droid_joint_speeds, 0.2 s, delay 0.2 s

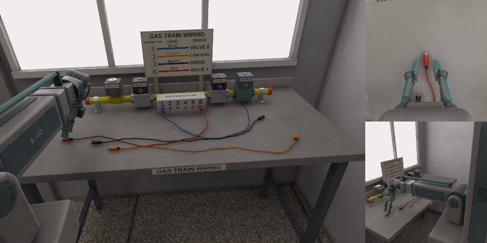R joints 8 87 53 43 24 -88 -91, 613 13 46, 6 39 -92, 99 -13 0, 32. Torso joints 649. Base. Camera -258 -321 558, 85 -13 -51, -17 -99 -3

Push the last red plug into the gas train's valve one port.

[0.00, -0.06, 0.000, 0.000, 0.00, 0.05, -0.02, 0.67, 0.000, 0.000, 0.000, 0.00]
